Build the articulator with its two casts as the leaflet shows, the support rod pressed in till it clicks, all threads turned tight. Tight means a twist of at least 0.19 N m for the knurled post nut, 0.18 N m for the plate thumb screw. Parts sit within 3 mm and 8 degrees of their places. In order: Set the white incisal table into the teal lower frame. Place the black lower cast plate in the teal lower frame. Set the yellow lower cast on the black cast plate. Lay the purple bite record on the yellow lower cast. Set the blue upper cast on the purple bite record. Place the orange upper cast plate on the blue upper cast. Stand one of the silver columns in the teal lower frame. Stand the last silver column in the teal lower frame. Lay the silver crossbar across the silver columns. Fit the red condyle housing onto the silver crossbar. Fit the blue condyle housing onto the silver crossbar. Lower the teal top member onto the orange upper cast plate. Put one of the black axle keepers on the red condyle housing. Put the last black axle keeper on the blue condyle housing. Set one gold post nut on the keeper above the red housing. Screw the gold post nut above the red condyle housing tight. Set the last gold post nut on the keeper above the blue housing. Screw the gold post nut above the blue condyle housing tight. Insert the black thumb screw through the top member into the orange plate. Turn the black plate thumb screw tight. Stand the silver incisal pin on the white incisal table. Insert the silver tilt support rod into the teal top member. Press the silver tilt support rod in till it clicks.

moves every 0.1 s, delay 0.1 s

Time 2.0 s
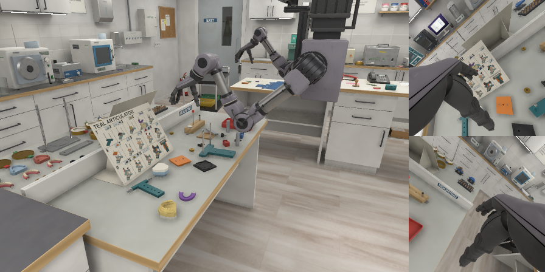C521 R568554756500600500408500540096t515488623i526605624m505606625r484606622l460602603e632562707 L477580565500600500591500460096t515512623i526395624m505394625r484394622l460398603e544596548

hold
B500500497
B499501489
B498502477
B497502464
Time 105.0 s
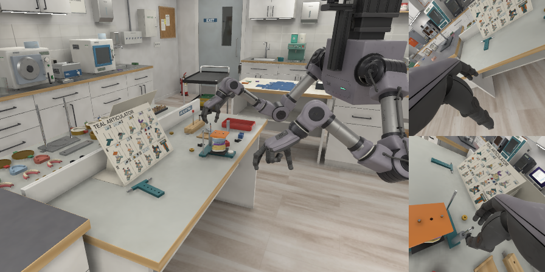C521 R508614614499600496404497471038t515520625i523574625m505573626r489540564l473538557e601606619 L557605456500600500600500492096t515510624i526397625m505396625r489460566l473463559e651599443

R530505561501529499500
R535514573501534499500r500500501
R536515576501535499500
R536514576502536500500
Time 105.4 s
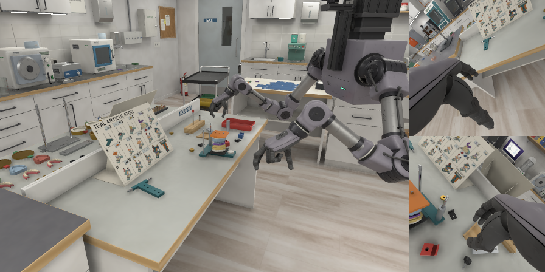C521 R523619646499600498402499522038t515520625i523573625m505574626r489540566l473538560e617609641 L557605456500600500600500492096t515510624i526397625m505396625r489460566l473463559e651599443

R535515574502535500500
R531518567501532500500
R525521555501526499500
R516525533501516499500
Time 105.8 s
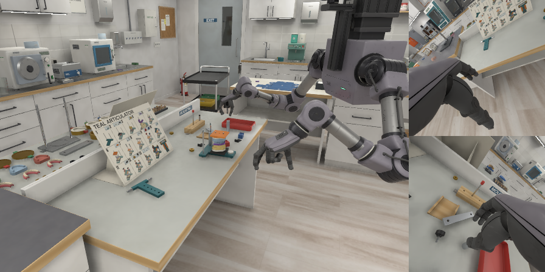C521 R535627672499600501420499560038t515520625i523573625m505574626r489540566l473538560e633603662 L557605456500600500600500492096t515510624i526397625m505396625r489460566l473463559e651599443

R507526514501507500500
R502518503
hold
hold
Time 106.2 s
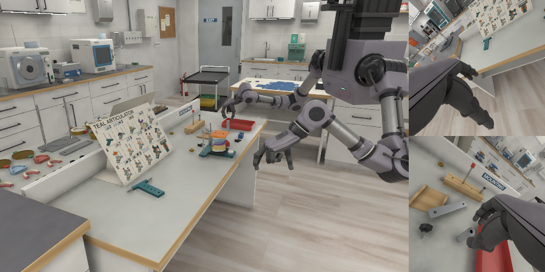C521 R536633674499600501422498562038t515520625i523573625m505574626r489540566l473538560e636604662 L557605456500600500600500492096t515510624i526397625m505396625r489460566l473463559e651599443

R499500500500500500500
hold
R500501500
R500507500
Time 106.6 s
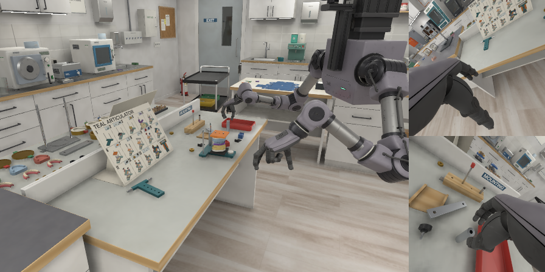C521 R536633674499600501422498562038t515520625i523573625m505574626r489540566l473538560e636604661 L557605456500600500600500492096t515510624i526397625m505396625r489460566l473463559e651599443

R499514500
R499516499
R500513499
R500507500
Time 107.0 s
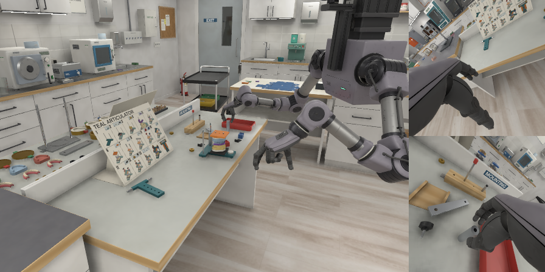C521 R535638674499600501422498562038t515520625i523573625m505574626r489540566l473538560e637606659 L557605456500600500600500492096t515510624i526397625m505396625r489460566l473463559e651599443

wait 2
R500500500
Rt500503499i500499500m500497499
Rt500506499i500495500m500494499
Rt500509500i499492500m500491500
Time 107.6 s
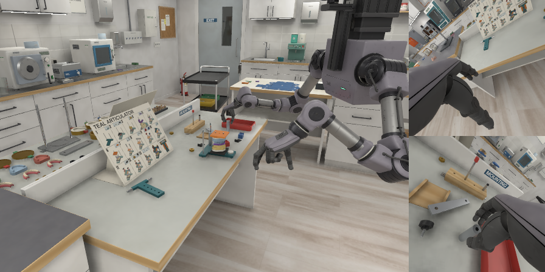C521 R536639674499600501422498562034t515523624i523572625m505571625r489540566l473538560e637606658 L557605456500600500600500492096t515510624i526397625m505396625r489460566l473463559e651599443

Rt500511500i499490500m500489500
Rt500510500i499489500m500489500
Rt500504500i500495500m500495500
Rt500498500i500495500m500500499
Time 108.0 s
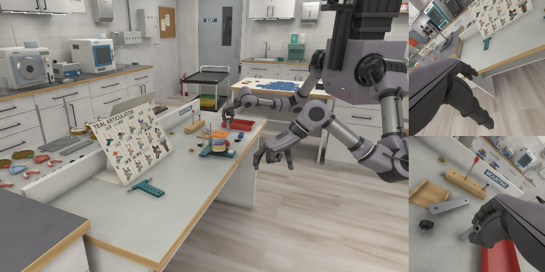C521 R536639674499600501422498562016t515530625i522561626m505561626r489540566l473538560e637606658 L557605456500600500600500492096t515510624i526397625m505396625r489460566l473463559e651599443

Rt500504498i500499499m500498498
Rt501511497i500497499m500495498r500500498l500500498
Rt502517495i500496498m500493498r500500497
Ri500494498m500492498l500500497
